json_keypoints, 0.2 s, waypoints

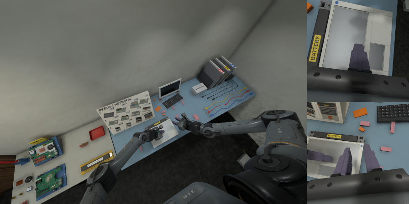R 363 -307 137, 64 21 -74, 31 -95 0, 31. L 343 -183 44, 0 -63 -78, -100 0 0, 0. Base. Camera 217 -29 967, 41 -21 -89, -45 -89 0
{"right": {"points": [286.8, -332.0, 225.5, 355.4, -282.5, 136.7, 371.3, -330.8, 136.7]}, "left": {"points": [343.0, -107.2, 137.3, 333.4, -183.0, 44.2, 353.4, -183.0, 44.3]}, "base": [0.0, 0.0, 0.000]}

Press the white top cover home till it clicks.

{"right": {"points": [286.7, -332.4, 225.5, 355.3, -282.9, 136.6, 371.2, -331.2, 136.6]}, "left": {"points": [341.9, -107.0, 127.3, 332.5, -182.6, 34.1, 352.5, -182.6, 34.2]}, "base": [-0.1, 0.0, 0.000]}
